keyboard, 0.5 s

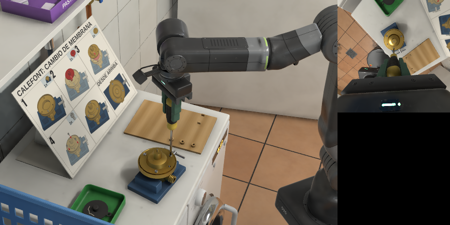R 19 914 1044, 0 100 0, -55 0 84, 29. Camera 1152, 1 66 75, 100 -1 0

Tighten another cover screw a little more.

> a8 r14 w8 q23 x9
